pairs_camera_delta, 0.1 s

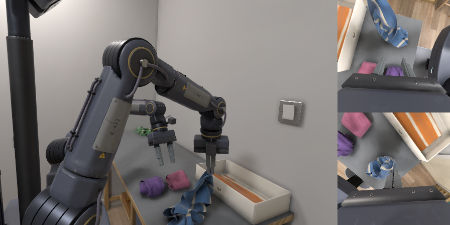R 144 198 669, 4 97 25, 98 1 -20, 2. L -7 196 778, 22 95 -23, -82 5 -58, 44. Base. Camera 1231, 4 -99 -14

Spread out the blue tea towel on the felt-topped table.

R: position x=-7 y=-32 z=-6 rotation rx=+0.1 ry=+8.1 rz=-0.3 grip=-1 | L: position x=+3 y=-6 z=+7 rotation rx=-2.5 ry=+1.4 rz=-1.5 | base forward=+0 left=+0 turn_left=+0.0
